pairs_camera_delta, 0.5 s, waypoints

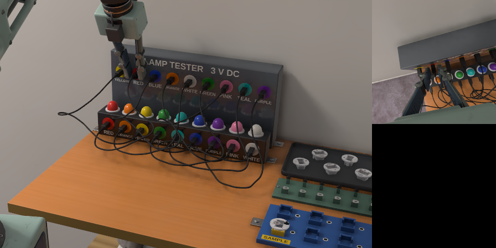R -122 -128 1340, 11 65 75, 95 16 -28, 22. Camera 610, 2 -91 -42

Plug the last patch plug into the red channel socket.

position x=-10 y=-25 z=-69 rotation rx=-0.2 ry=+0.1 rz=-0.1 grip=+40
